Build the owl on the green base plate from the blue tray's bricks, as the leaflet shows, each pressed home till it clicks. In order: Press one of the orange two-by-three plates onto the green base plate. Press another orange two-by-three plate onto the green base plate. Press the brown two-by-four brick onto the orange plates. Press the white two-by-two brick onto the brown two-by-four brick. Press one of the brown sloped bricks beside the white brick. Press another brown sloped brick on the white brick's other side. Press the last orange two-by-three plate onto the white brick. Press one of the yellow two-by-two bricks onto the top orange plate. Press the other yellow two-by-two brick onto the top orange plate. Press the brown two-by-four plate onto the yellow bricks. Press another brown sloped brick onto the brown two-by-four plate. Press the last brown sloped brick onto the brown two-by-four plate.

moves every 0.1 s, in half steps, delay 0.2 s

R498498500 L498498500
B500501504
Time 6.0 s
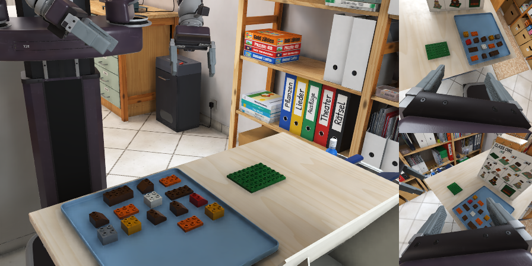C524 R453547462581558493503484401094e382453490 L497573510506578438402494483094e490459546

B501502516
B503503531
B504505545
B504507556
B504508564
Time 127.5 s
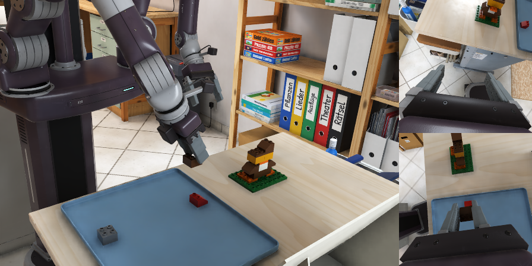C524 R506602451538587530562500422030e442506463 L511610557533578447420493440094e487496586

R578500561502504498500
R576500561
R576502561500502498500
R574508557500502498500
R565512548499504496500
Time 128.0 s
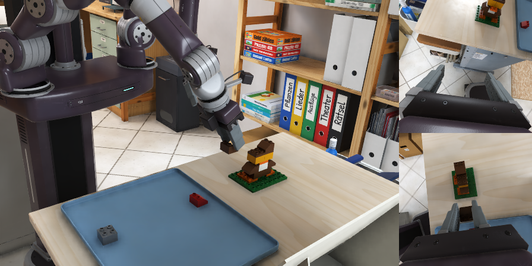C524 R530602470539588529560500420030e453514472 L511610557533578447420493440094e487496586

R551516540
R534520528
R518520514
R507512505
R500504500
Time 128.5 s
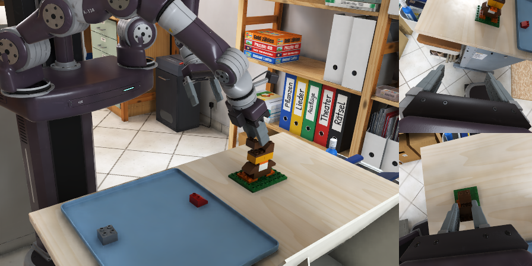C524 R542606479540587528558499419030e461523478 L511610557533578447420493440094e487496586

hold
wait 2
R498500500
R498502500
R498504500
R496506501
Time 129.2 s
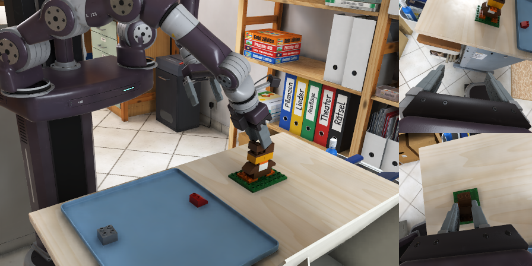C524 R543608480540587528558499419030e461524478 L511610557533578447420493440094e487496586

R496512499500500502500
R498516498
R498524498
R498528498
R496528499
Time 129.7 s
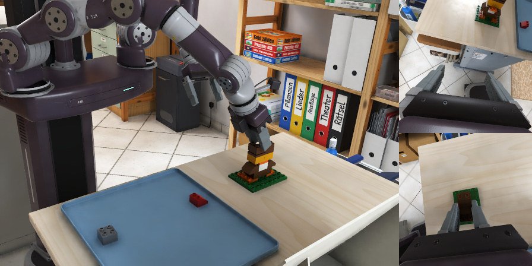C524 R543610480540587529558500419030e462526477 L510610557533578447420493440094e488496586

R496526499
R498516498
R498508500
R496506501
hold
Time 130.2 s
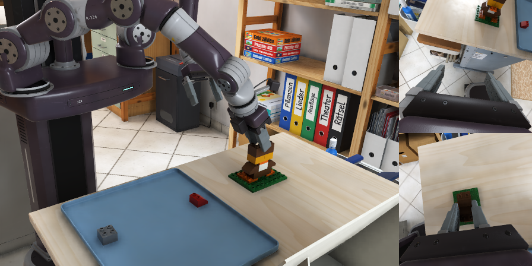C524 R543610480540587529558500419030e462526477 L510610557533578447420493440094e488496586

hold
R498498500500500500500
hold
hold
hold
R496498501500500500514
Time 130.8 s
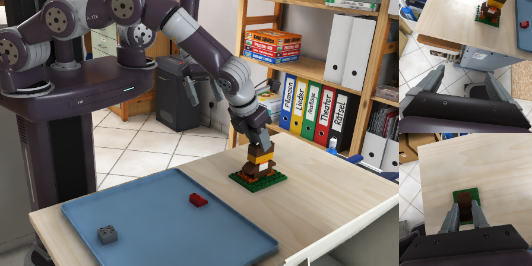C524 R543610480540587529558500419030e462525477 L511610557533578447420493440094e487496586

hold
R498496498
R489478493
R478456485
R465432476
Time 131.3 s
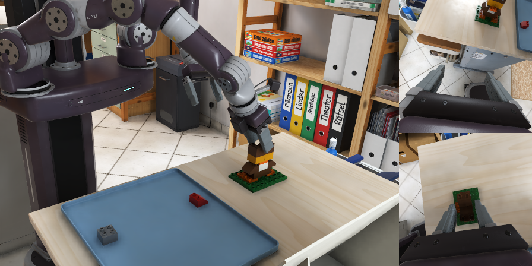C524 R542607479540587529558500419044e461524477 L511610557533578447420493440094e487496586

R452418470
R441430461
R434456456
R440482459
R451498466
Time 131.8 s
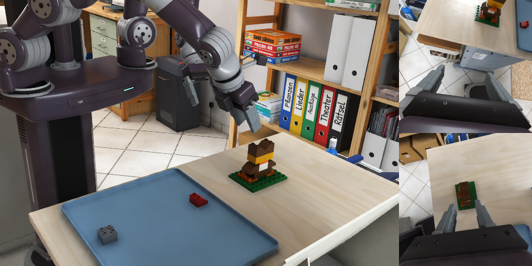C524 R527591469541587528558499419044e449507474 L511610557533578447420493440094e487496586

R469504480
hold
hold
hold
hold
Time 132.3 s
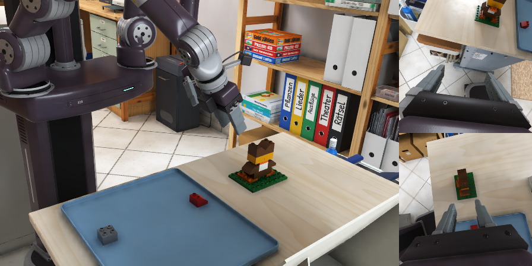C524 R522592465540587529558500419044e446505471 L511610557533578447420493440094e488496586

hold
hold
hold
hold
hold
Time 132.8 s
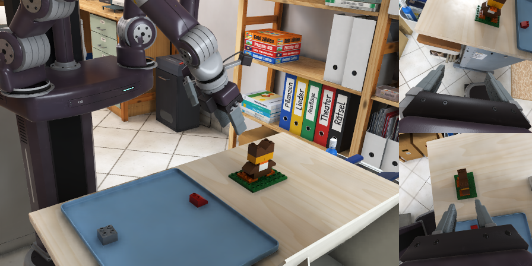C524 R522592465540587529558500419044e446505471 L511610557533578447420493440094e488496586

hold
hold
hold
hold
hold
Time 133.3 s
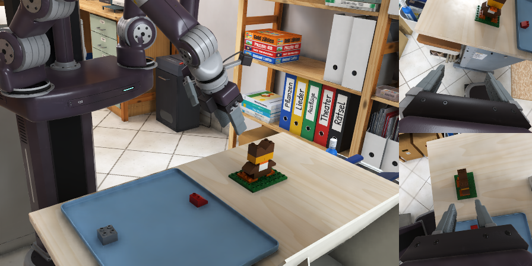C524 R522592465540587529558500419044e446505471 L511610557533578447420493440094e488496586

done
